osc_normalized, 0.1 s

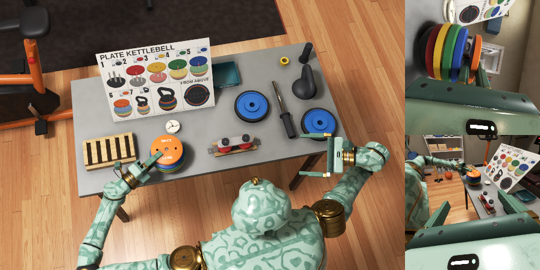R 344 -219 268, 43 85 -29, 90 -37 24, 110. L 550 224 104, 43 -90 -1, 0 -1 100, 15. Base. Camera 13 229 1462, 38 -12 -92, -31 -95 0

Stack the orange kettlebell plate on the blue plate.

[0.000, 0.000, 0.000, 0.000, 0.000, 0.000, -1.00, 0.000, 0.000, 0.000, 0.000, 0.000, 0.000, 0.47, 0.000, 0.000, 0.000]
